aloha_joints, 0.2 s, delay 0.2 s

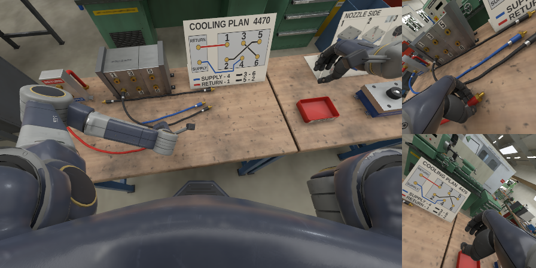R joints 88 68 -59 120 66 -81 19, 440 -358 1183, 21 0 -98, 98 -1 21, 26, tips 15 27 124, 21 67 125, 4 68 126, -12 68 121, -28 70 109. L joints 35 68 -133 113 19 -88 133, 366 151 875, 0 -1 -100, -88 -48 0, 11, tips 16 -33 125, 21 -61 126, 3 -58 125, -13 -55 123, -28 -55 109. Torso joints 682. Base. Head 0 66. Camera 92 -1 1520, 41 0 -91, 0 -100 0
[0.606, 1.183, -2.321, 1.967, 0.338, -1.531, 2.324, 0.12, 0.016, -0.033, 0.125, 0.021, -0.061, 0.126, 0.003, -0.058, 0.125, -0.013, -0.055, 0.123, -0.028, -0.055, 0.109, 1.536, 1.187, -1.029, 2.092, 1.147, -1.410, 0.336, 0.27, 0.015, 0.027, 0.124, 0.021, 0.067, 0.125, 0.004, 0.068, 0.126, -0.012, 0.068, 0.121, -0.028, 0.070, 0.109, 0.682, 0.000, 0.000, 0.000, 0.000, 1.150]

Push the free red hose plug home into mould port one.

[0.620, 1.249, -2.266, 2.045, 0.410, -1.571, 2.302, 0.01, 0.017, -0.057, 0.115, 0.020, -0.047, 0.121, 0.004, -0.052, 0.122, -0.013, -0.053, 0.122, -0.028, -0.055, 0.109, 1.536, 1.188, -1.027, 2.092, 1.149, -1.410, 0.336, 0.27, 0.015, 0.027, 0.125, 0.021, 0.067, 0.126, 0.004, 0.068, 0.126, -0.012, 0.068, 0.121, -0.028, 0.069, 0.109, 0.682, 0.000, 0.000, 0.000, 0.001, 1.149]
